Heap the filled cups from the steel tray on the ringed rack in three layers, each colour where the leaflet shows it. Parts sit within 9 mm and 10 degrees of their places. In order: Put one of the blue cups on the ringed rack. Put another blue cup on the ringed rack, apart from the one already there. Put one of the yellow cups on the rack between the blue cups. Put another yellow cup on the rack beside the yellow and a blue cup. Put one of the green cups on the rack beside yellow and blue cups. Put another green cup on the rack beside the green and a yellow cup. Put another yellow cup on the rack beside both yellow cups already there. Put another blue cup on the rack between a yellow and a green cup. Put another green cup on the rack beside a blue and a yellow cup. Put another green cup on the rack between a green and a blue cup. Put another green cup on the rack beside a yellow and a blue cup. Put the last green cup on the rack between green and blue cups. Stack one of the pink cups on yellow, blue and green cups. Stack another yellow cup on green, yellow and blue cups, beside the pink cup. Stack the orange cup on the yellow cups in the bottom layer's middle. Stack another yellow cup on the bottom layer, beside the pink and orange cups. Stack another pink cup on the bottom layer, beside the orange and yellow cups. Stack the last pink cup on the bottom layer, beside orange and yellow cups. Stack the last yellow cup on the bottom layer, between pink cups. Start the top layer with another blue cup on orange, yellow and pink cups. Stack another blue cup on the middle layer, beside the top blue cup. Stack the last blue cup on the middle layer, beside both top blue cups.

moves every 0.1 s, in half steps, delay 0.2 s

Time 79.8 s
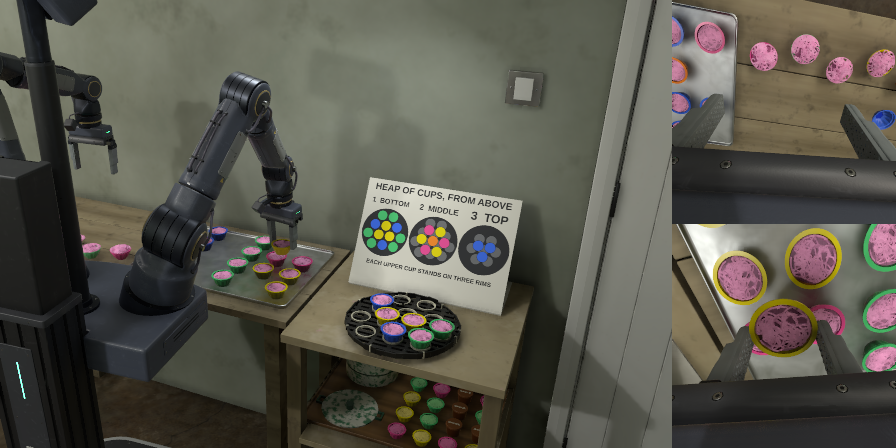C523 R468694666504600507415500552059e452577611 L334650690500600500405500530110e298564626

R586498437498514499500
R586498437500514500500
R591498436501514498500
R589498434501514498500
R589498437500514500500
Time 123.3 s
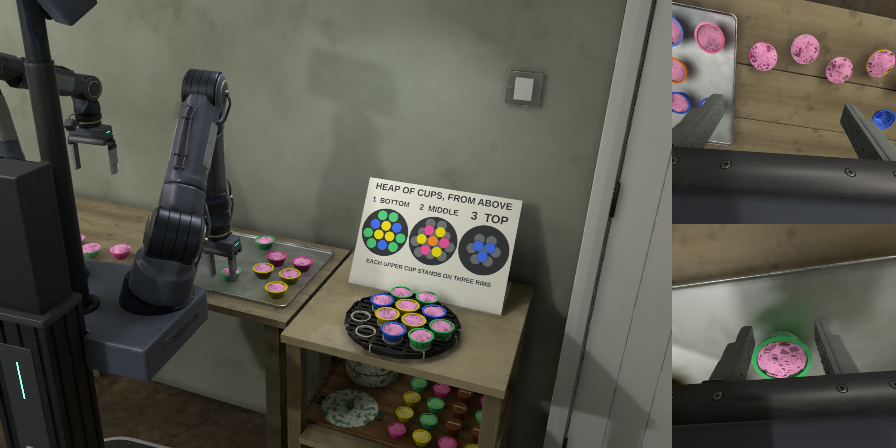C523 R426711651504600508409500542056e426577625 L333650690500600500405500530110e298564626

R517498526
R520498528
R519498524
R511498512
hold
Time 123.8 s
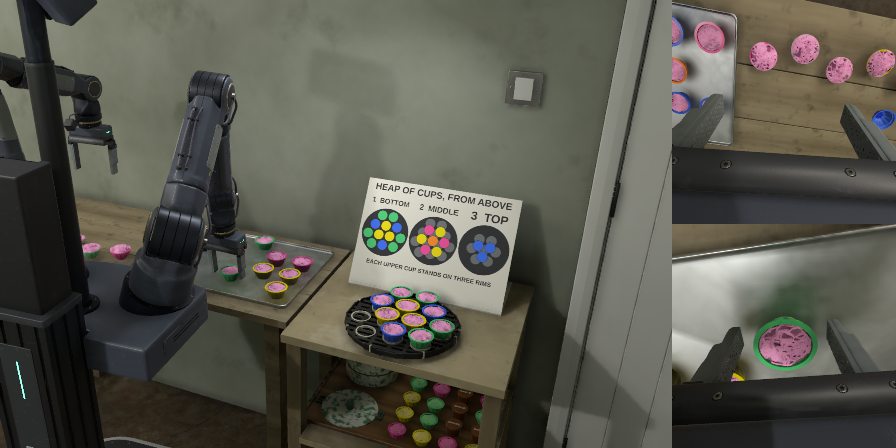C523 R429711656504600508409500542078e431579625 L334650690500600500405500530110e298564626

hold
R501500498500500500478
hold
hold
hold
hold
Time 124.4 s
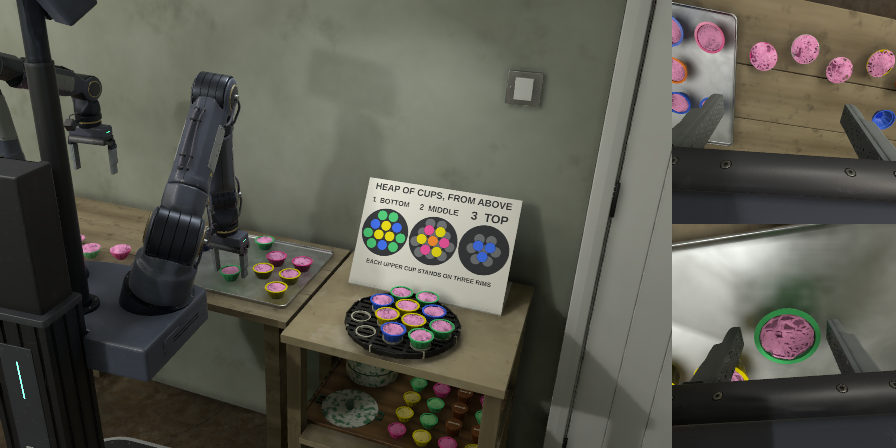C523 R430711657504600508409500542078e431579626 L334650690500600500405500530110e298564626

hold
hold
R498498499502500501496
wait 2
R500484497
R501466496
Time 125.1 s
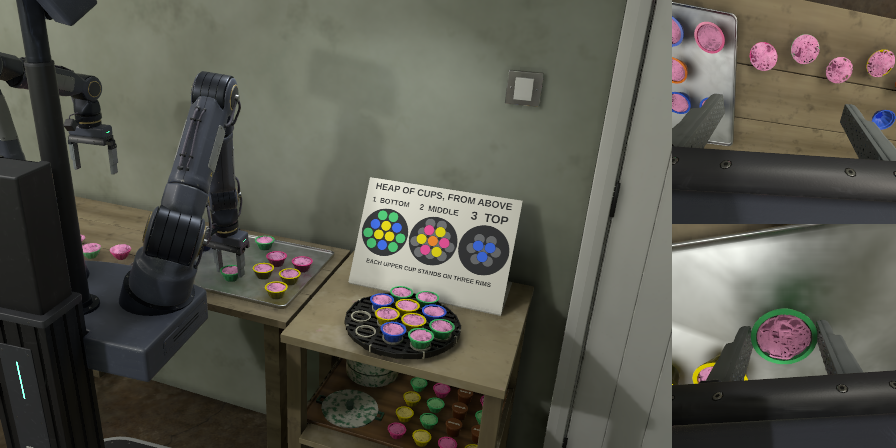C523 R430711657503600508409500542059e432579625 L334650690500600500405500530110e298564626

R509448492500502500500
R524440484498506499500
R549444471498512499500
R572452457500516500500
R586470447500520500500
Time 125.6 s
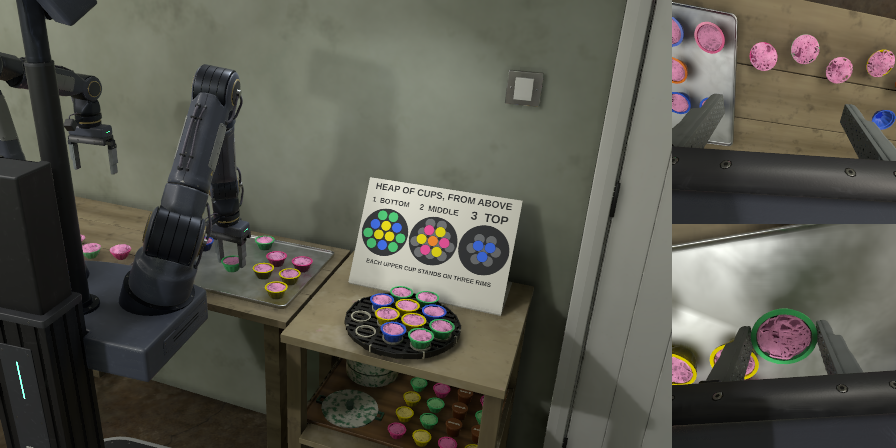C523 R433700655504600508410500544059e436571612 L333650690500600500405500530110e298564626

R590484446500522500500
R593492446500524500500
R590496446500524500500
R591496444500526497500
R593496446500528497500
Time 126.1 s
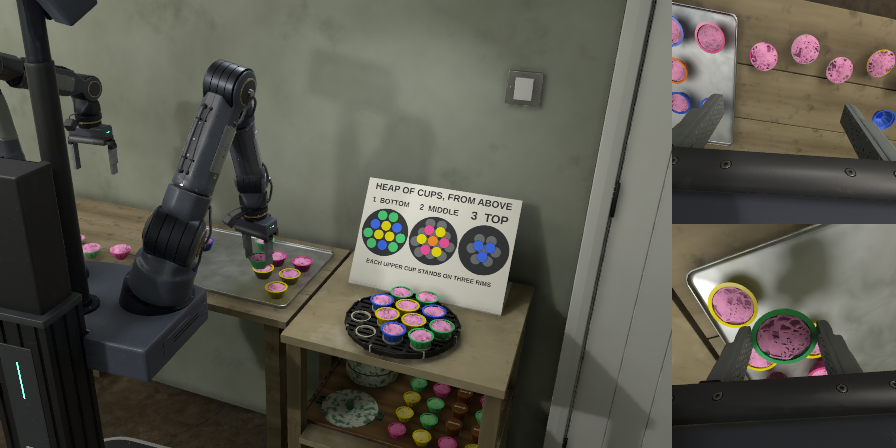C523 R456694641505600507421499561059e447568597 L334650690500600500405500530110e298564626

R593498446500528500500
R590498446500528500500
R590496446500528500500
R593496446498526499500
R593498446498526499500
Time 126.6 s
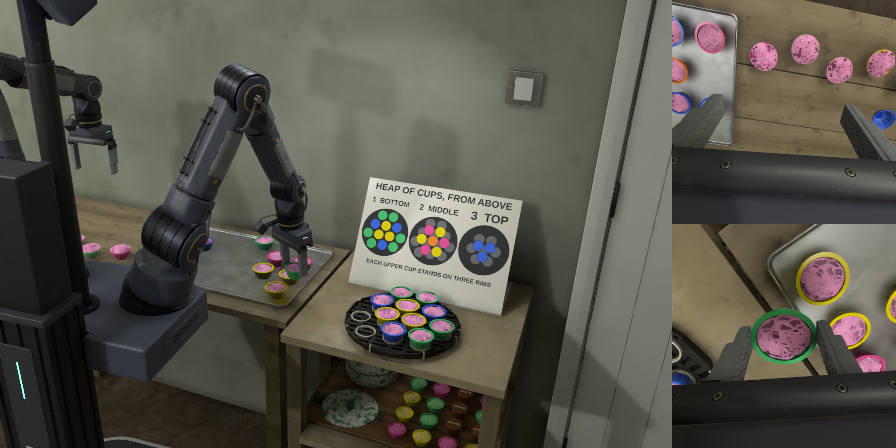C523 R481694627507600506438500579059e453569589 L334650690500600500405500530110e298564626

R590500446500524500500
R591500444501522498500
R590504446501520498500
R579508452498516499500
R568514459498512499500
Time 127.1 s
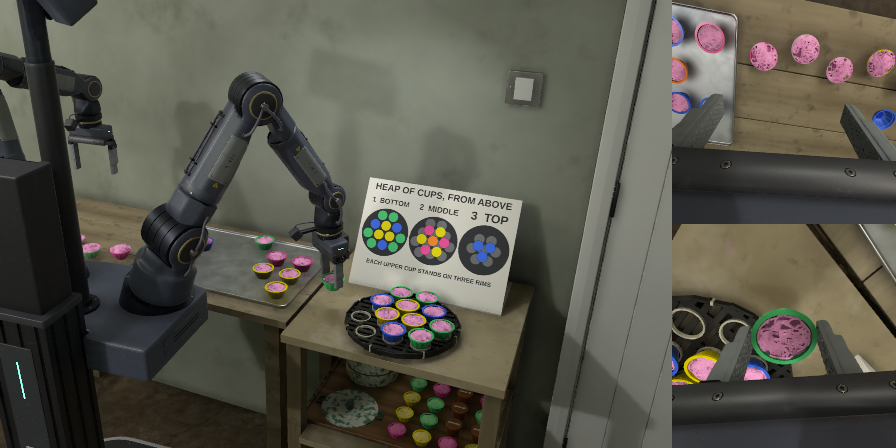C523 R505694613508600504457499590059e461573586 L334650690500600500405500530110e298564626

R546518471
R527520481501504498500
R511512491
hold
hold
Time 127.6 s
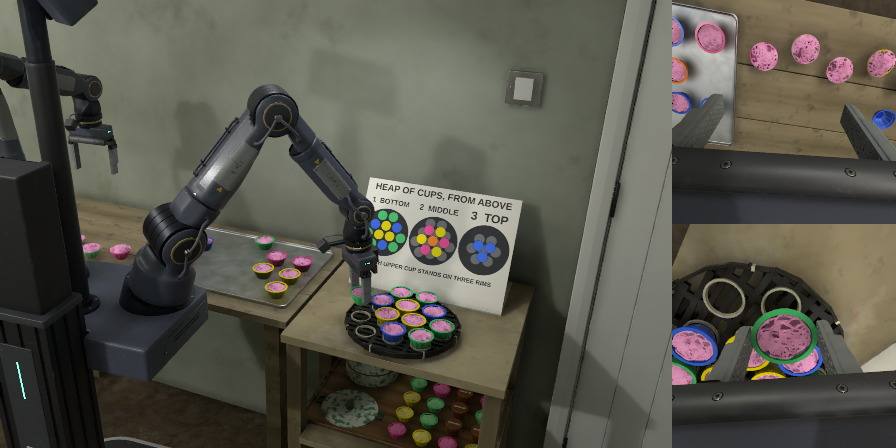C523 R519698605508600503465500594059e468579586 L334650690500600500405500530110e298564626

hold
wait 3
R497498500
hold
hold
hold
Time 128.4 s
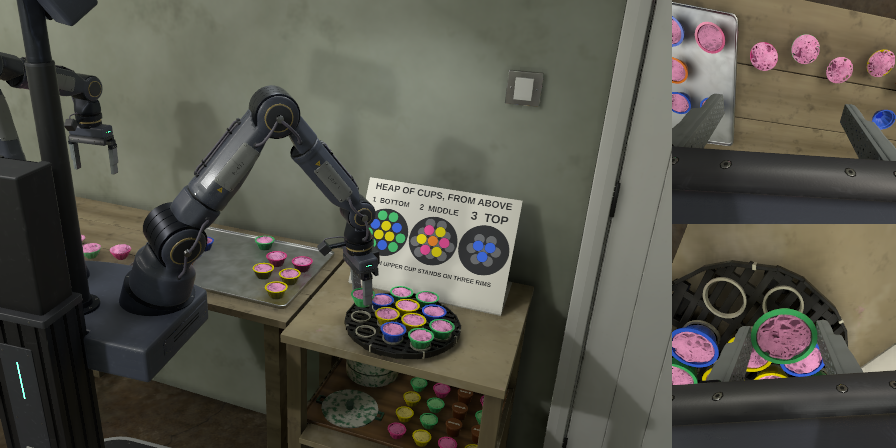C523 R519698605509600503465500594059e468578587 L334650690500600500405500530110e298564626

R495518496
R492536493
R494540495
R497532497
R497520500
R498510499500500500511
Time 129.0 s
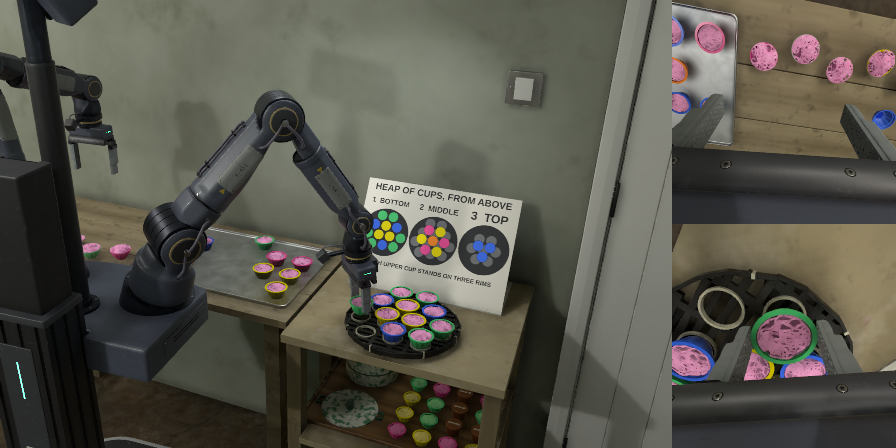C523 R518705604508600503465500594059e472582589 L334650690500600500405500530110e298564626

R498504499
hold
hold
hold
hold
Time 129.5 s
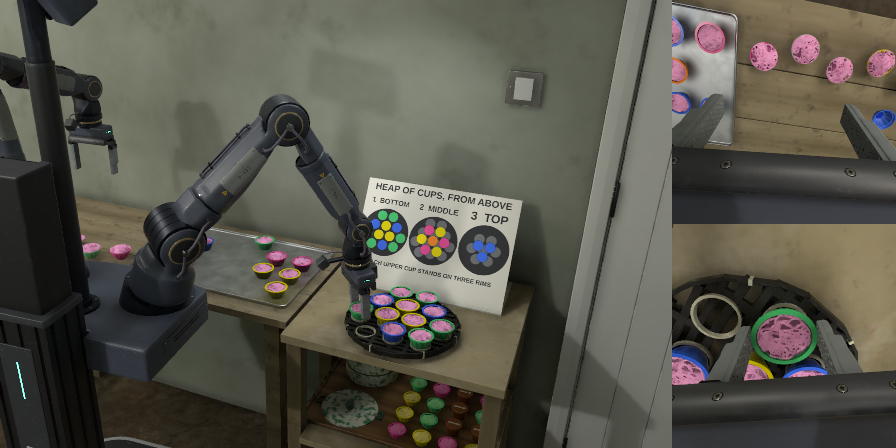C523 R518708605508600503465500594066e473583589 L334650690500600500405500530110e298564626

hold
hold
R498482499
R497462500500500500508
R489448512500498500500
R477444530500494500500
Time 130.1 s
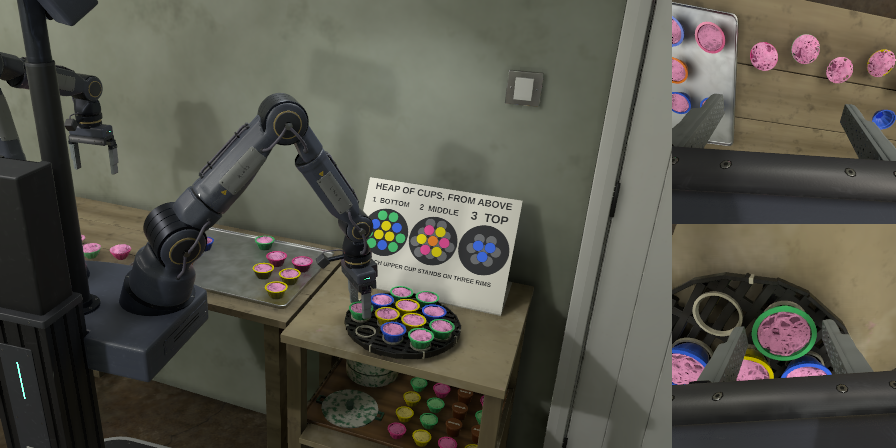C523 R518704605508600503465500593070e471581588 L334650690500600500405500530110e298564626

R458454557500490500500
R444470579500488500500
R437486591500484500500
R435494592500480500500
R437498591500480500500
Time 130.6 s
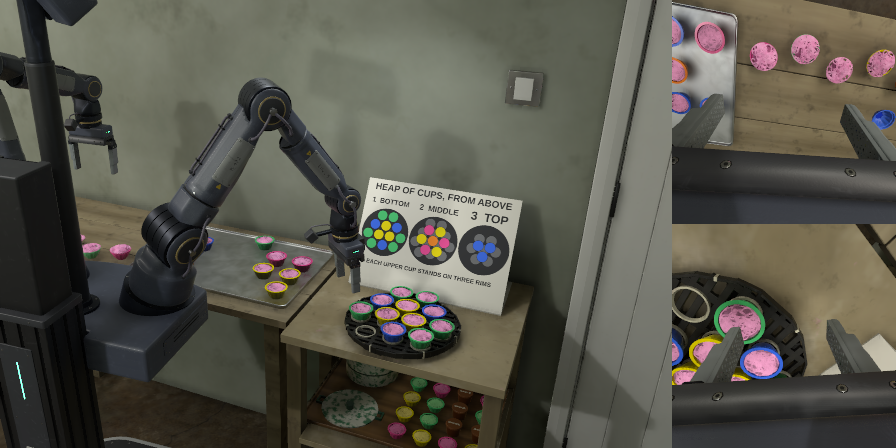C523 R507695621508600504456500590078e462575591 L334650690500600500405500530110e298564626

R435500589500478500500
R434500591502476501500
R437500591502476501500
R435500592500474500500
R434502594500474500500
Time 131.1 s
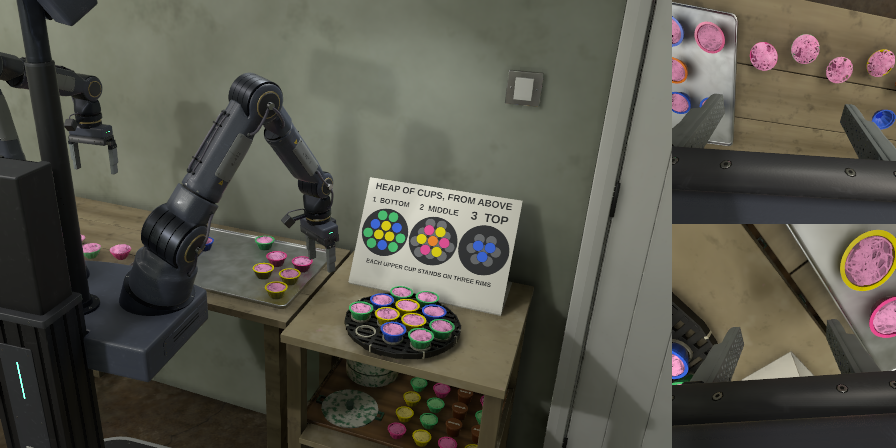C523 R492695643507600505440500580078e457575600 L334650690500600500405500530110e298564626

R437502591500474500500
R435500592500474500500
R435500592500476500500
R433500592502476501500
R434500591502476501500
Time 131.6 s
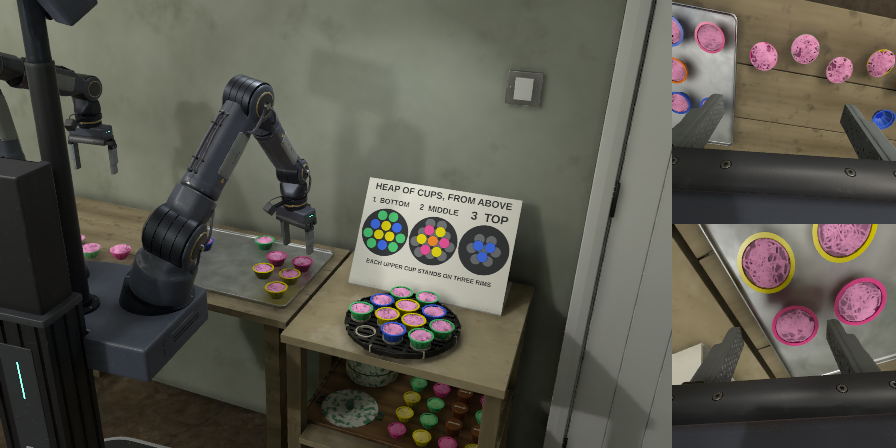C523 R475695668506600506423501564078e452579613 L334650690500600500405500530110e298564626

R435500592503478500500
R437504591501480498500
R438508589500482500500
R443514580500486500500
R453518566502490501500
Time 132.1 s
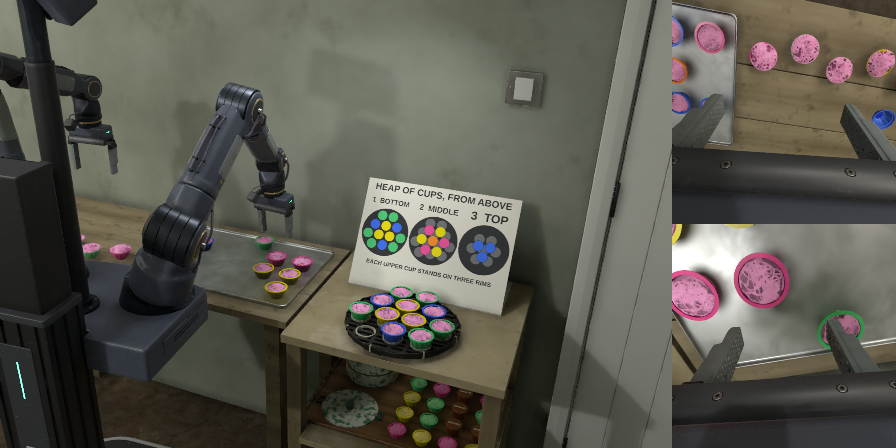C523 R456696695504600507411500546078e443588631 L334650690500600500405500530110e298564626

R469522545503494500500
R482524527501496498500
R491516511
hold
R500498497502500501500
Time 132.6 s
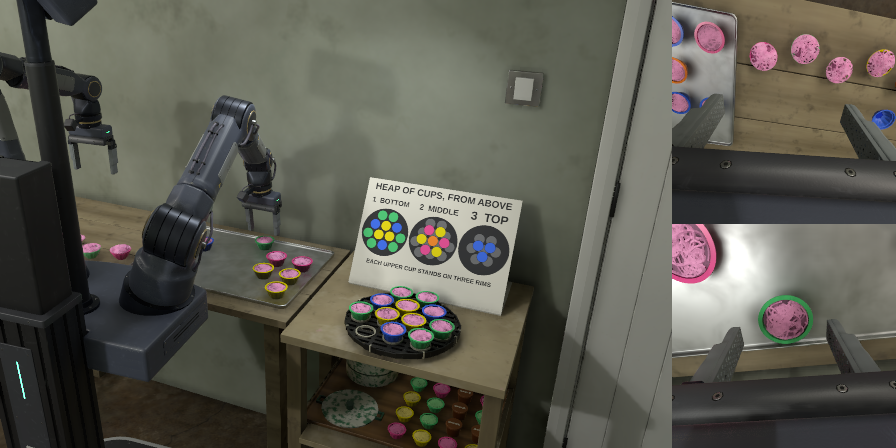C523 R448702706504600508409501540078e439597639 L334650690500600500405500530110e298564626

hold
R501504498
R501522498
R503540500
R503542500
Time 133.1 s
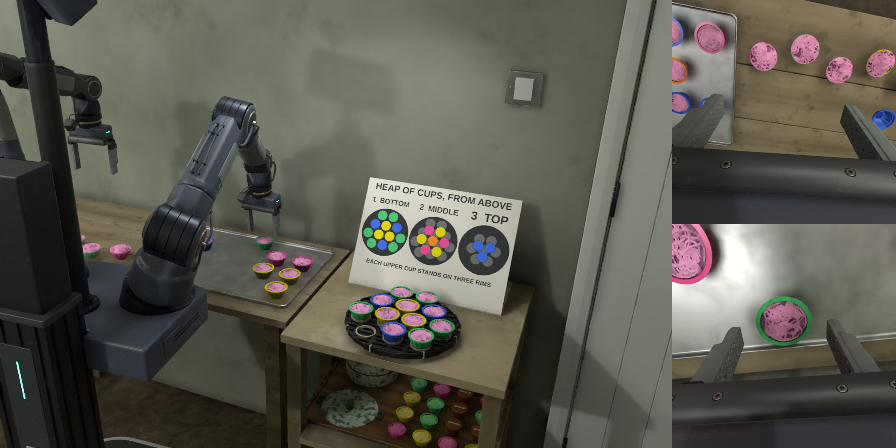C523 R448703706504600508409500540078e440597639 L333650690500600500405500530110e298564626

R501530498
R500514497
R500504497
hold
R500498497500500500478
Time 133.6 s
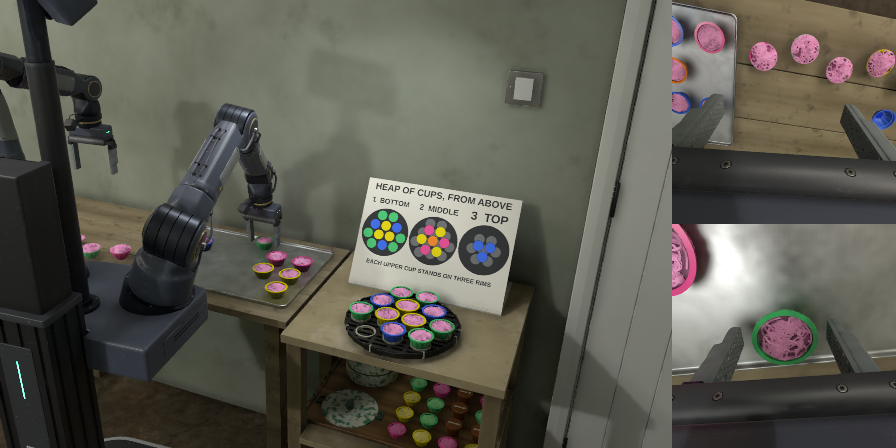C523 R449711706504600508409500540078e440602642 L334650690500600500405500530110e298564626

R498498499
hold
hold
hold
hold
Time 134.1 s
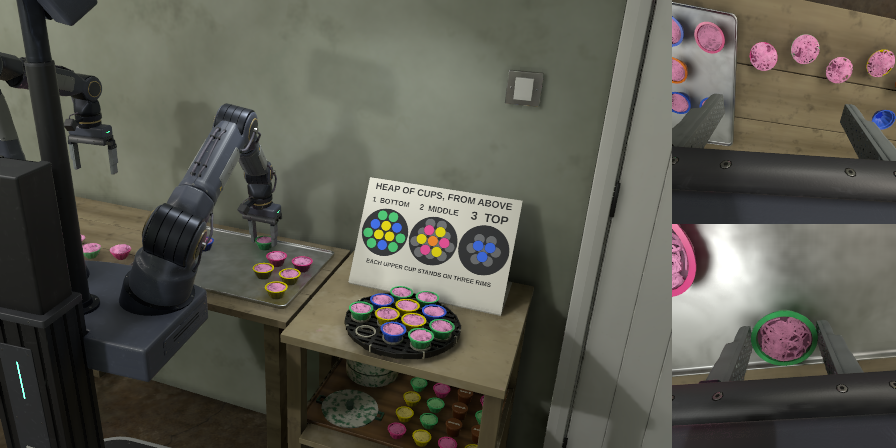C523 R448711706504600508409500540059e440602642 L334650690500600500405500530110e298564626

R500498497500500500497
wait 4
R501498498
hold
hold
hold
R500482497
R501464496
R506446487e511468475
R515438473500502500500
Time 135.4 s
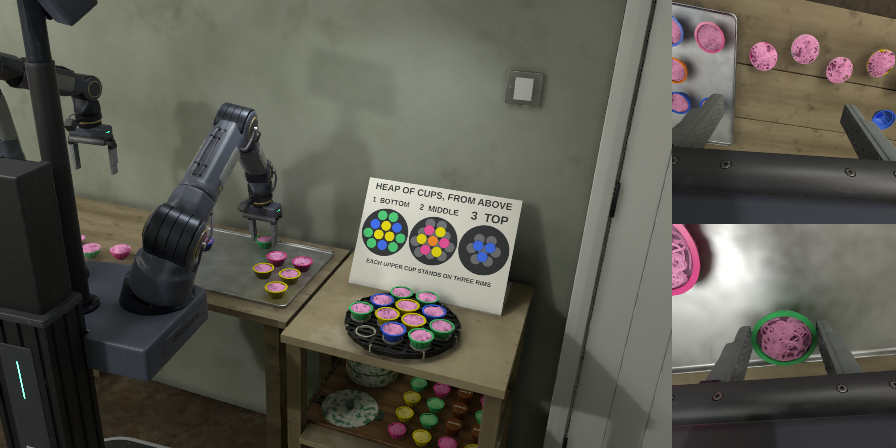C523 R449709706504600508409500540059e440601642 L334650690500600500405500530110e298564626

R532442448500506500500
R543454426500508500500
R553470411500508500500
R555484407500510500500
R555492407499510502500
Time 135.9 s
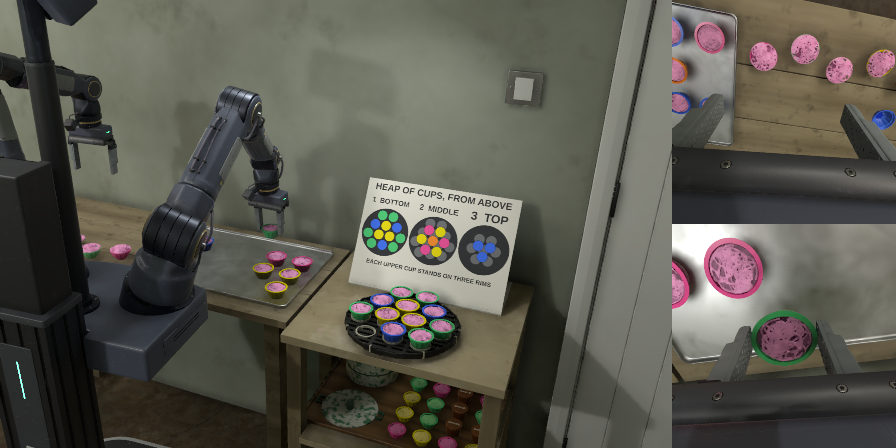C523 R456696694504600508410500544059e444589631 L334650690500600500405500530110e298564626

R555496407499512502500
R557498407500512500500
R557498404500512500500
R556496405498512499500
R555498407498514499500
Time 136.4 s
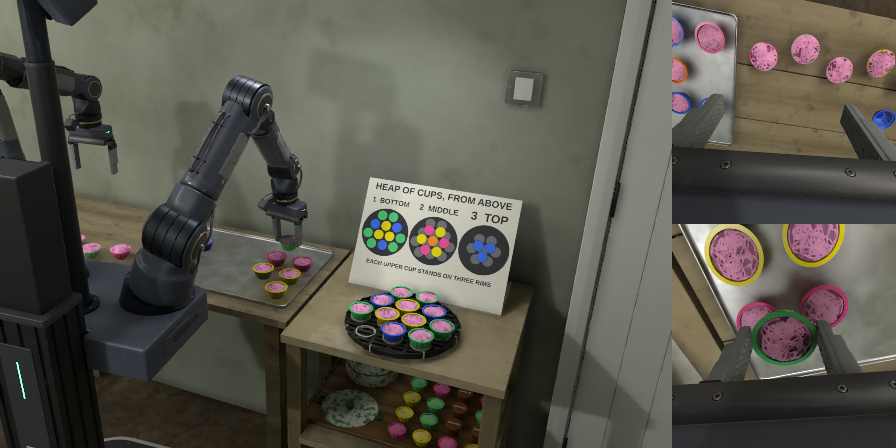C523 R472694667504600508416499554059e453578612 L334650690500600500405500530110e298564626

R555498407500514500500
R554498404500514500500
R553496408500514500500
R553498408500514500500
R555498407500514500500
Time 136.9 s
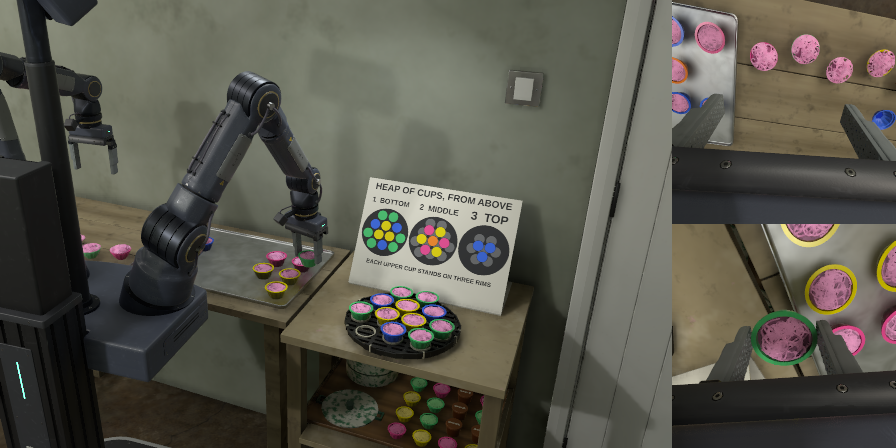C523 R487694643506600507423500564059e457574597 L334650690500600500405500530110e298564626

R555498407498514499500
R555498407497512500500
R553498408500512500500
R556496405500512500500
R552498407500510500500
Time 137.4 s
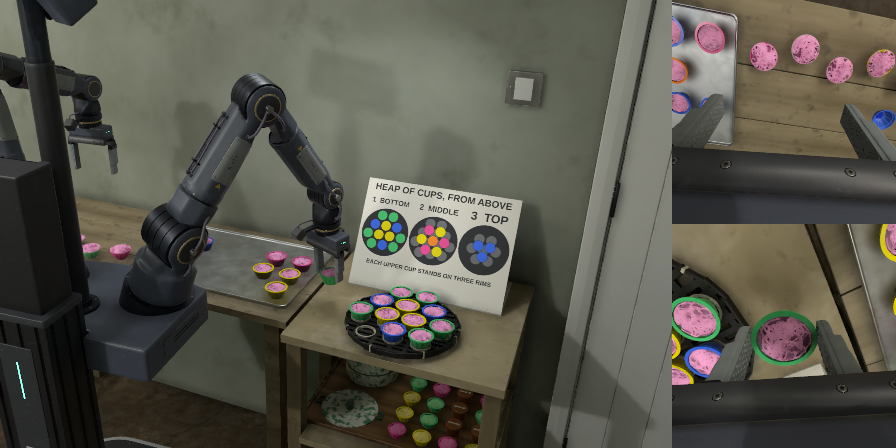C523 R500694621506600506431500572059e460573588 L334650690500600500405500530110e298564626

R555500407500510500500
R552504410498508499500
R547510419498506499500
R541514429500506500500
R528518453500504500500
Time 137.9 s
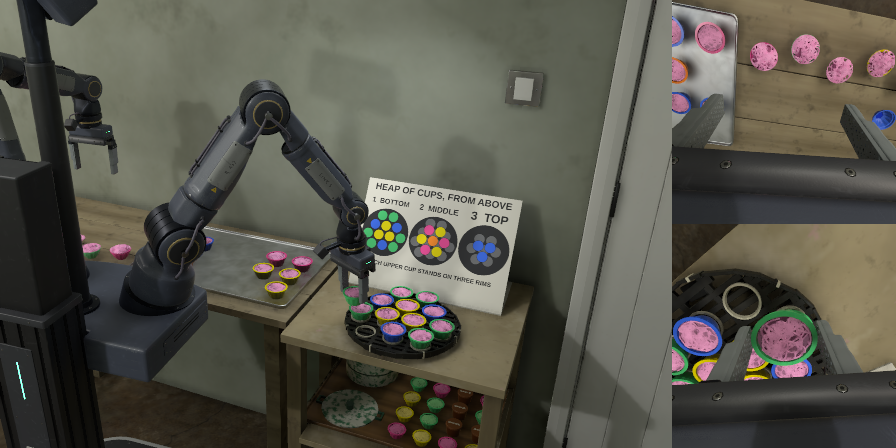C523 R516695594507600505438500578059e465575578 L334650690500600500405500530110e298564626

R516520469
R508514485
hold
hold
hold
